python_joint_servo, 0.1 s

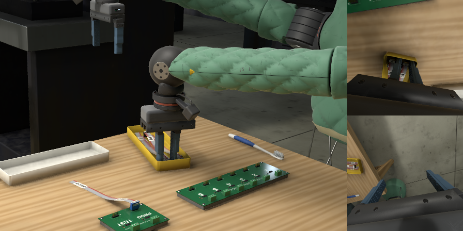R joints 116 63 -102 104 -76 98 -139, 729 -418 186, 0 0 -100, 0 -100 0, 110. L joints 99 26 -100 90 98 -84 137, 838 25 22, 0 0 -100, 96 -28 0, 21. Torso joints 460. Camera 1549 973 511, -58 -75 -31, -80 60 4
right.servo_j([2.026, 1.105, -1.783, 1.820, -1.332, 1.706, -2.431])
right.gripper.move(0.110)
left.servo_j([1.729, 0.462, -1.740, 1.573, 1.704, -1.469, 2.383])
left.gripper.move(0.021)
torso.move(0.460)

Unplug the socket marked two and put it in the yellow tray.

right.servo_j([2.026, 1.105, -1.783, 1.821, -1.333, 1.706, -2.431])
left.servo_j([1.753, 0.464, -1.727, 1.570, 1.725, -1.493, 2.379])
